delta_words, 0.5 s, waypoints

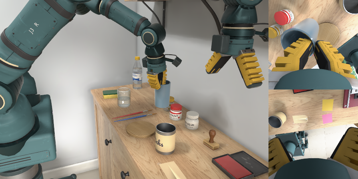R 230 151 491, 0 100 0, 37 0 -93, 87. L 93 263 799, 13 98 15, -65 20 -73, 3. Camera 481, 0 34 94, 100 1 0

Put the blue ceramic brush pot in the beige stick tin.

R right 0 L down 14 near 141 tipnear 1 close 3
